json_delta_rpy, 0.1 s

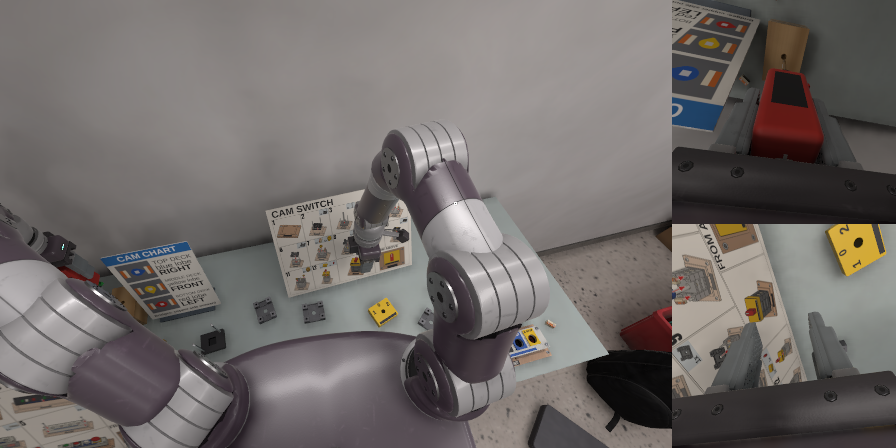R 383 -130 157, 1 0 -100, -100 -5 -1, 46. L 378 567 256, 0 0 -100, -14 99 0, 46. Base. Camera 14 -6 891, 56 -7 -82, -12 -99 0

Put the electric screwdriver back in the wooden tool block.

{"left": {"position": {"x": -0.2, "y": 0.1, "z": -0.5}, "grip": 0.38}}
